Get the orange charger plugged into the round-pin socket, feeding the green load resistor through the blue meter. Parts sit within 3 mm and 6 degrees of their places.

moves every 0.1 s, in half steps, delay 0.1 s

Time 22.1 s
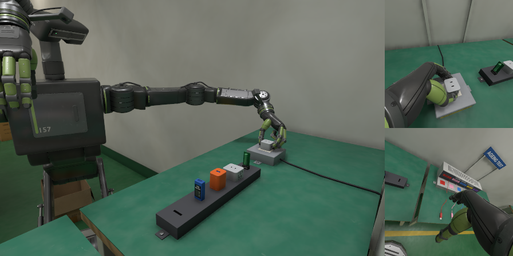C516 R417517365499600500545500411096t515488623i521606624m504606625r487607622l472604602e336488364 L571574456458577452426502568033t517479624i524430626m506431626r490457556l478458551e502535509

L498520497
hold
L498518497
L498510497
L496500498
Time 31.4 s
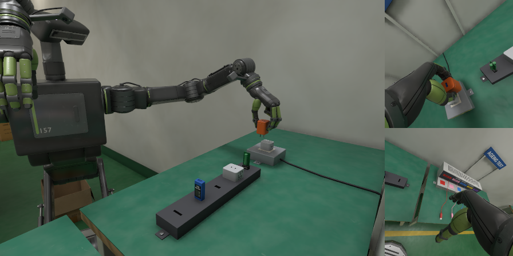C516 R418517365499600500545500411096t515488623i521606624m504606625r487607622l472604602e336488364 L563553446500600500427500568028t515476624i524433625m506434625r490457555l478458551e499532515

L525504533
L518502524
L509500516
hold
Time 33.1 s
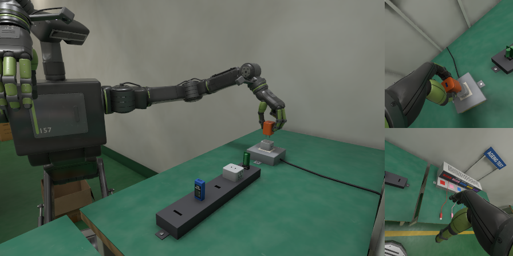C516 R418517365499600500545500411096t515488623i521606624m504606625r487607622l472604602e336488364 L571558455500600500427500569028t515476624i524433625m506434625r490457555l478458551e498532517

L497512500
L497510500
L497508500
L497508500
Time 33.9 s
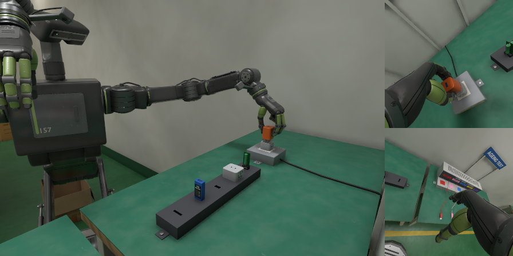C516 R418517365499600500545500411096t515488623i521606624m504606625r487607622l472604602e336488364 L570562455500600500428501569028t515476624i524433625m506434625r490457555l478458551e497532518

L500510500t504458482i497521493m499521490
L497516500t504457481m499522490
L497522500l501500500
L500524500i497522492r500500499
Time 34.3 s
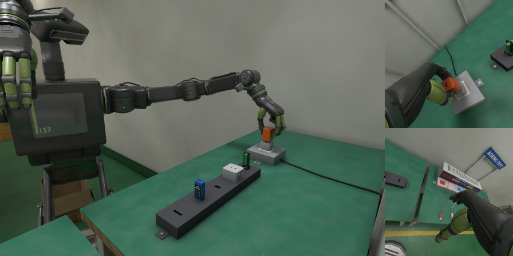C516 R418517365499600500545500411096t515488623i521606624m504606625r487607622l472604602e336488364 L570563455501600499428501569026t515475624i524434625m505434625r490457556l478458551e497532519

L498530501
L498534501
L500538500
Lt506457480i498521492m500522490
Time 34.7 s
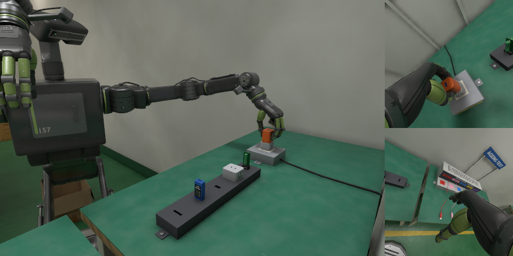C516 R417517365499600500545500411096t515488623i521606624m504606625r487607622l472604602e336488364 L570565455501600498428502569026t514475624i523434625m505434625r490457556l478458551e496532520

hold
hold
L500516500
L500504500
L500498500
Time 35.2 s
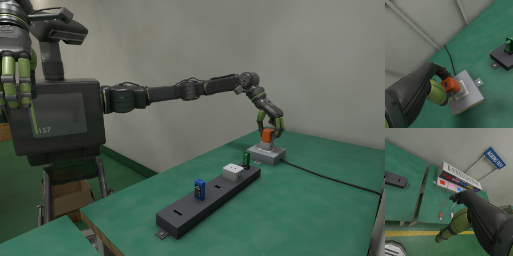C516 R417517365499600500545500411096t515488623i521606624m504606625r487607622l472604602e336488364 L570565455501600499428501569026t515475624i524434625m505434625r490457556l478458551e496532520

L497494500
L497492500
hold
hold
Lt502476493i498511497m500512496
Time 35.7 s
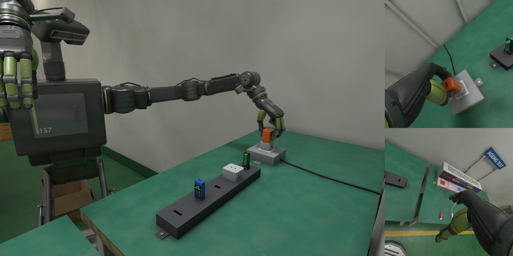C516 R418517365499600500545500411096t515488623i521606624m504606625r487607622l472604602e336488364 L570565455500600500428500569026t515475624i524434625m505434625r490457556l478458551e496532519

Lt501500500i500501500m500501500
Lt500502500i500498500m500498500
Lt500503500i500496500m500496500
Lt500509499i500490500m500490499r500501502l500501501
Lt500515499i500483500m500484499r500503503l500500503
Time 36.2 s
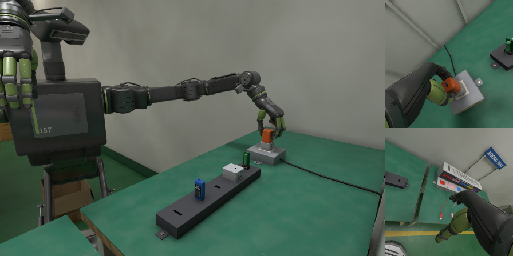C516 R418517365499600500545500411096t515488623i521606624m504606625r487607622l472604602e336488364 L570564455500600500428500569034t515479624i524430625m505430626r490457556l478458551e496532519

Lt500510500i500489500m501488500r500502506l500501504
Lr500501504
Lt500500501l501503504
Lt500499500r500500502l501502503
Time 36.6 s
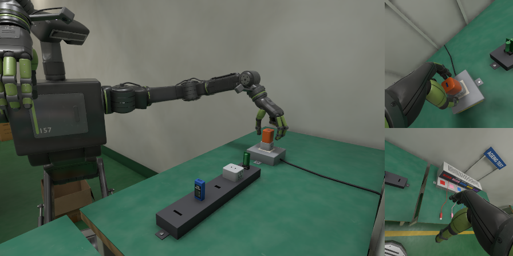C516 R418517365499600500545500411096t515488623i521606624m504606625r487607622l472604602e336488364 L570564455500600500428500569059t515491624i524417625m506417626r490460561l478459555e496532519

Lr500500502l501501503
Lt500499500r500500502
L497488500r500500502
L497470500r500500502l500500501
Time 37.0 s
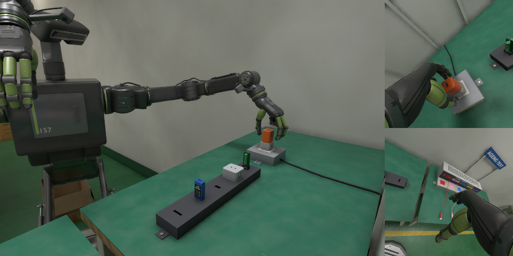C516 R418517365499600500545500411096t515488623i521606624m504606625r487607622l472604602e336488364 L570564455500600500428500569058t515490624i524417625m506416626r490460564l479461559e496532519

L497452500
L497442500r500500501
L497452500
L497476500
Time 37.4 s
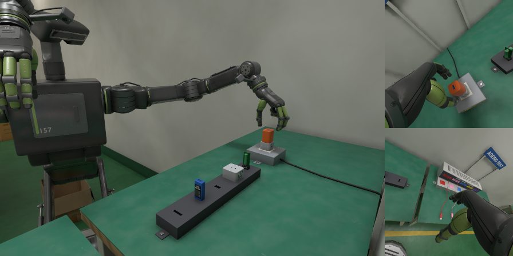C516 R418517365499600500545500411096t515488623i521606624m504606625r487607622l472604602e336488364 L570554455500600500428501569058t515489624i524417625m506416626r490460566l479461560e498532517

hold
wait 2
Lt500502501i499497501m500505498
Lt500509501i497489501m499519489
Lt500517500i494483500m499533472
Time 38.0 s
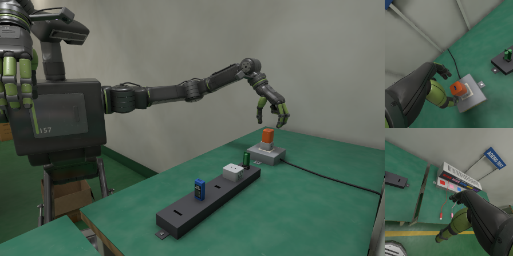C516 R418517365499600500545500411096t515488623i521606624m504606625r487607622l472604602e336488364 L570553455500600500428500569058t515490625i523416626m506418625r490460566l479461560e499532516

Lt500519498i493483498m500532461
Li495490497m502518464
Lm501506479
hold
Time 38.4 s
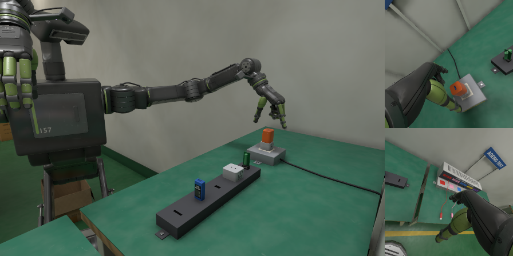C516 R418517365499600500545500411096t515488623i521606624m504606625r487607622l472604602e336488364 L570553455500600500428500569069t515511623i516397625m506456580r490460566l479461560e498532516

Lm500500497
L495498496t500495501i499506500
L483498481t500489501i499512500
L467498460t500485501i500512500
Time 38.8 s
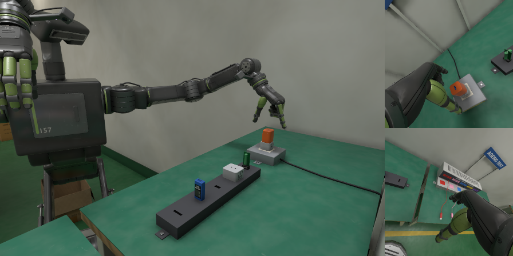C516 R418517365499600500545500411096t515488623i521606624m504606625r487607622l472604602e336488364 L570553455500600500428500569068t515510624i515399625m506456575r490460566l479461560e498532516

L447500437t500488500i500511500
L432500421t500489500i500511500
L427502415t500489500i500505500
L428502416t500495500i500505500
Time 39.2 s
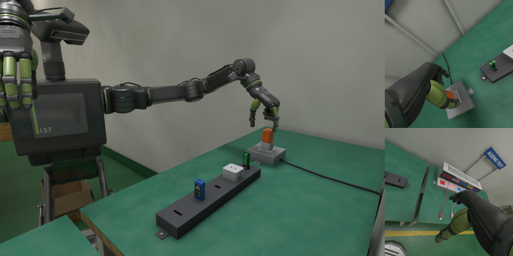C516 R418517365499600500545500411096t515488623i521606624m504606625r487607622l472604602e336488364 L559553442500600500428500569043t515494624i515416625m506456575r490460566l479461560e499532515

L427502415t500496500
L426502413t500501500i500501500
L427502415498500501500t500490499i501511499m500500498r500500499l500500499
L427502415t500498500i500501500m500500499r500500501l501500500
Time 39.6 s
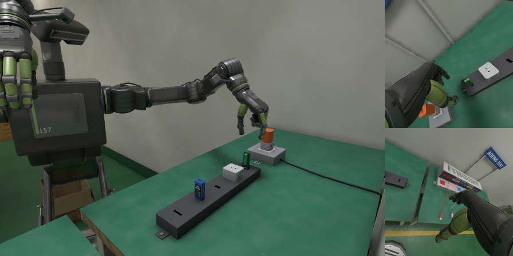C516 R418517365499600500545500411096t515488623i521606624m504606625r487607622l472604602e336488364 L542554421500600500428500569034t515488624i515421625m506456574r490460566l479461560e504533505

L428502416t501489499i501510499m500500499r500500499l500500499e520504434
Re502498499 L428502416t500503500i500495500m500500501r500500501l500500501e518500428
L427500415e518504421
L426502416e514506413
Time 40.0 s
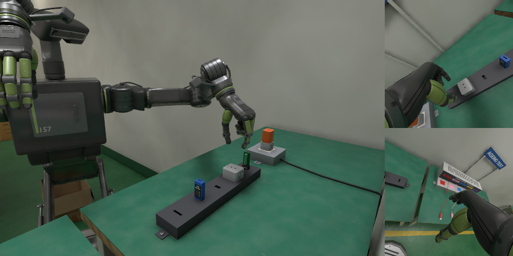C516 R418517365499600500545500411096t515488623i521606624m504606625r487607622l472604602e336488364 L529555405500600500428500569023t515480624i516428625m506457573r490460565l479461559e507534494

L429502421e508504418
L436504426e502500420
L442506434
L452508446
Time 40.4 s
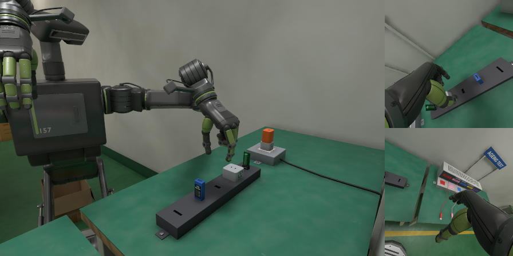C516 R418517365499600500545501411096t515488623i521606624m504606625r487607622l472604602e336488364 L512557385500600500428500569031t515485624i515421625m506457574r490460566l479461560e509535471

L461512459
L470512470
L479510479
L487506487
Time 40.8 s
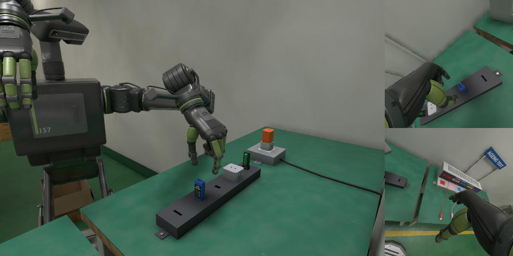C516 R418517365499600500545501411096t515488623i521606624m504606625r487607622l472604602e336488364 L505559377500600500428500569032t515485624i515421625m506457574r490460566l479461560e508536464

L494502495
hold
hold
hold
L497498500500498500500
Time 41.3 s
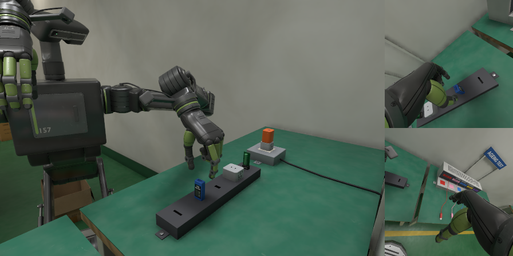C516 R418517365499600500545501411096t515488623i521606624m504606625r487607622l472604602e336488364 L504560375500600500428500569032t515485624i515421625m506457574r490460566l479461560e508537463

hold
hold
L497496502
hold
hold
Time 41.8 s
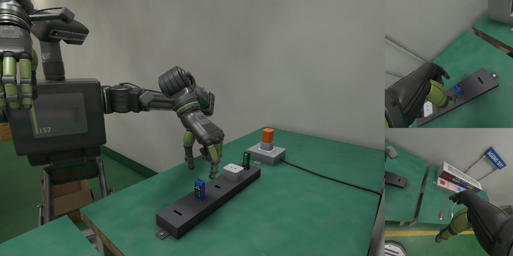C516 R418517365499600500545501411096t515488623i521606624m504606625r487607622l472604602e336488364 L504560375500600500427500569032t515485624i515421625m506457574r490460566l479461560e507537462

L497514500t500494500i500505500
L498532501
L497542502i500504500
L497542502t500496500i500504500
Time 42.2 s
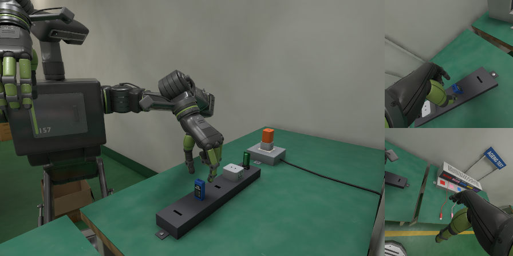C516 R418517365499600500545501411096t515488623i521606624m504606625r487607622l472604602e336488364 L504564375500600500427500569026t515481624i515425625m506457574r490460566l479461560e508538463

L498534501i500504500
L498526501t500497500i500504500
L498512501t500497500i500504500
L497506500t500496500i500504500
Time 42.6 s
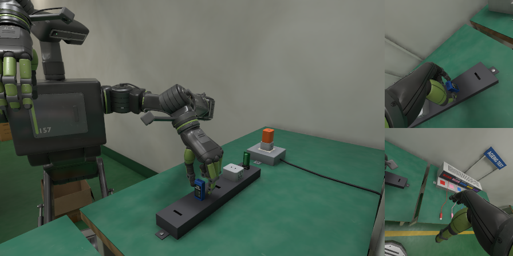C516 R418517365499600500545501411096t515488623i521606624m504606625r487607622l472604602e336488364 L504572376500600500427500569020t515477624i516429625m506457574r490460566l479461560e508541465

L497500500t500496500i500504500
Lt500496500i500504500
Lt500496500i500504500
Lt500496500i500504500
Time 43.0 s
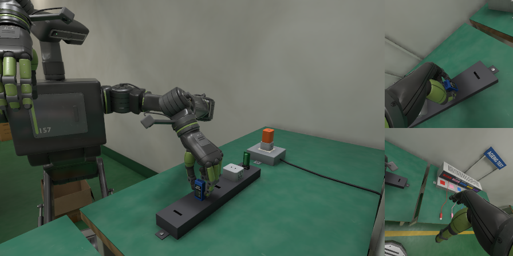C516 R418517365499600500545501411096t515488623i521606624m504606625r487607622l472604602e336488364 L504573376500600500427500569013t515473624i516434625m506457574r490460566l479461560e508542465

Lt500501500i500502500
Lt500496499i500504499r500500499l500500499
Lt501491497i501508497m500500497r500500497l501500497
Lt501486496i501511496
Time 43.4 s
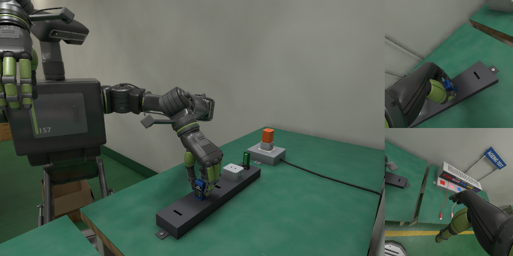C516 R418517365499600500545501411096t515488623i521606624m504606625r487607622l472604602e336488364 L504573376500600500427500569011t515472624i516436625m506457574r490460566l478461560e508542465

Lt501488497m500500497r500500497l501499497
Lm500500497r500500497l501500497
L498494501t501488497i502511497m500500497r500500497l501500498
L498476501m500500497r500500497l500500498e500488497
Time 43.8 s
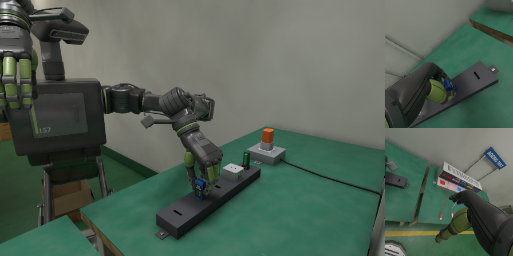C516 R418517365499600500545501411096t515488623i521606624m504606625r487607622l472604602e336488364 L504573376500600500427500569009t515471624i515437625m506456570r490460562l479461556e508542465

L498452501e501478494
L500426507m500500497r500499497l500500498e500470490
L508410517e502468499
L528416537m500500497r500499498l500499498e503472520
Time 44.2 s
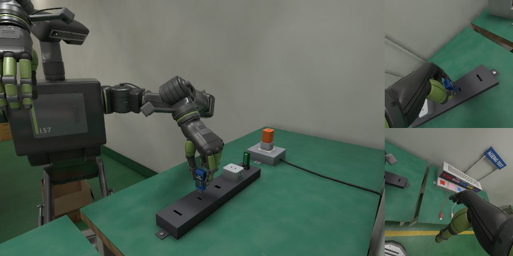C516 R418517365499600500545501411096t515488623i521606624m504606625r487607622l472604602e336488364 L505561377500600500427500569009t515471624i516436625m506456566r490460558l479461553e508536464

L545434556e505476546
L557460572
L563480580m500499498r499499499l500499499
L565490581
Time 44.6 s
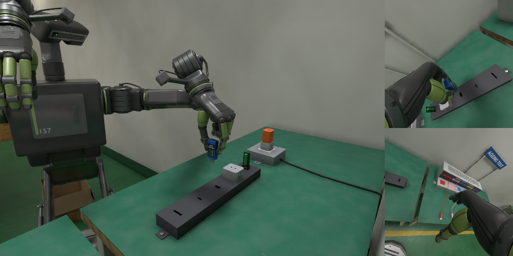C516 R418517365499600500545501411096t515488623i521606624m504606625r487607622l472604602e336488364 L515550389500600500427500569009t515470624i516436625m506456564r490459557l479460552e509533478

L566490580
L565488579r500498499l500499500
L565488581500498500500
L565490581
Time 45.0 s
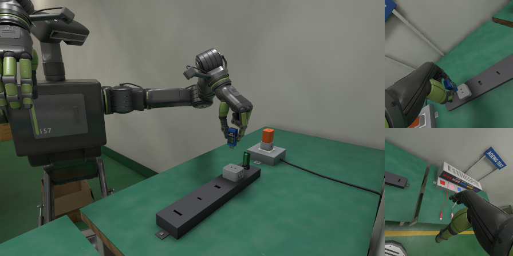C516 R418517365499600500545501411096t515488623i521606624m504606625r487607622l472604602e336488364 L530548407500600500427500569010t515470624i516436625m506455562r490457556l478458551e507533494

L565490581502500499500
L566488580
L566488580
L565490581
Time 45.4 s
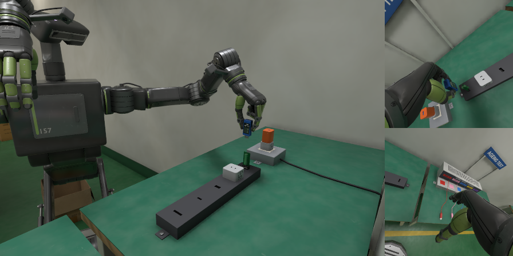C516 R418517365499600500545501411096t515488623i521606624m504606625r487607622l472604602e336488364 L543546423500600500427500568010t515470624i516436625m506455562r490457556l478458551e504533503

L563490580
L560492575
L555494569
L549496561
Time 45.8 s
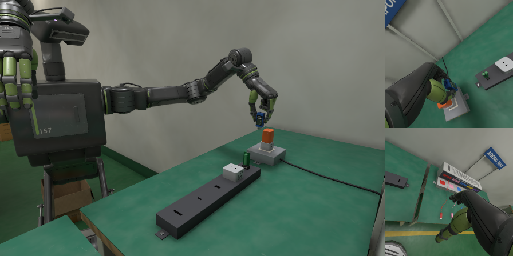C516 R418517365499600500545500411096t515488623i521606624m504606625r487607622l472604602e336488364 L558545440500600500427500568010t515470624i516436625m506455562r490457556l478458551e501533510

L540496550
L532496539
L523498530
L516498521
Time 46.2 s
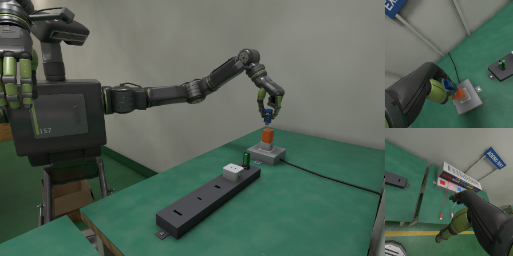C516 R418517365499600500545500411096t515488623i521606624m504606625r487607622l472604602e336488364 L568544451500600500427500568010t515470624i516436625m506455562r490457556l478458551e501532511

L511498514
L505498506
hold
hold
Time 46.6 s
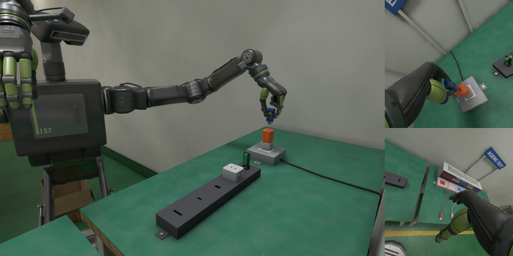C516 R418517365499600500545500411096t515488623i521606624m504606625r487607622l472604602e336488364 L571545455500600500427500568010t515470624i516436625m506455562r490457556l478458551e501532511

hold
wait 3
L497504502497498500500
L495510504493498498500
L494514505
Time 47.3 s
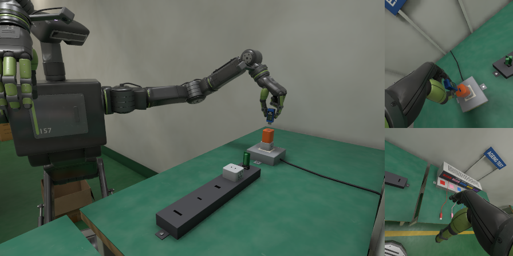C516 R418517365499600500545500411096t515488623i521606624m504606625r487607622l472604602e336488364 L571545455500600499426501568010t515470624i516436625m506455562r490457556l478458551e501532512

L495514504
L497510500499500498500
L499504498
L497500500
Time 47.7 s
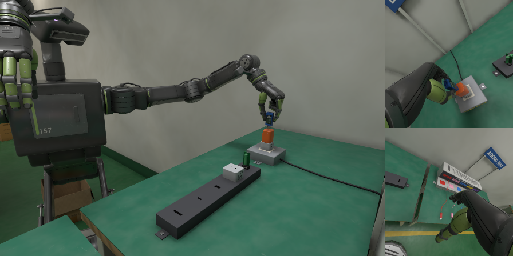C516 R418517365499600500545500411096t515488623i521606624m504606625r487607622l472604602e336488364 L570549455502600497426504567010t515470624i516436625m506455562r490457556l478458551e498532516

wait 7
L499498498
hold
hold
hold
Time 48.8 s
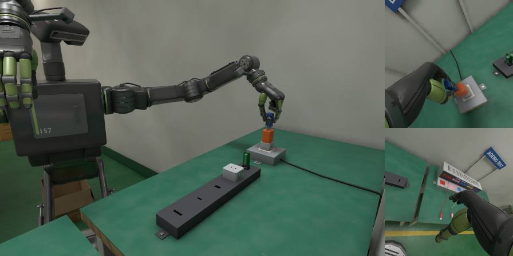C516 R418517365499600500545500411096t515488623i521606624m504606625r487607622l472604602e336488364 L570549455502600497426504567010t515470624i516436625m506455562r490457556l478458551e498532517

hold
L499498498
L499502498
L499508498
L497508500
L497506500
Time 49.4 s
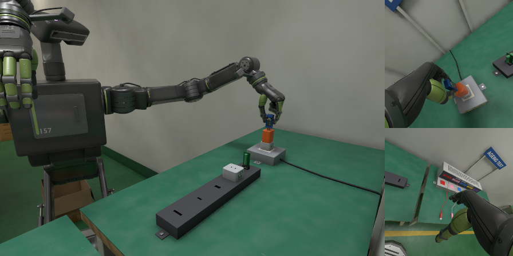C516 R418517365499600500545500411096t515488623i521606624m504606625r487607622l472604602e336488364 L570551455502600497426504567010t515470624i516436625m506455562r490457556l478458551e498532517

hold
L500504500
hold
hold
